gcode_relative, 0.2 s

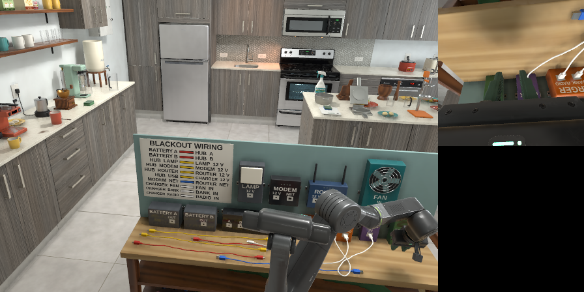R 427 -526 115, 51 0 -86, 0 100 0, 29. Base. Camera -685 60 983, 91 11 -40, 13 -99 2

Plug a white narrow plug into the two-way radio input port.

G91 G1 X1.7 Y12.6 Z-1.0 A0.1 B0.0 C1.8 S22.8
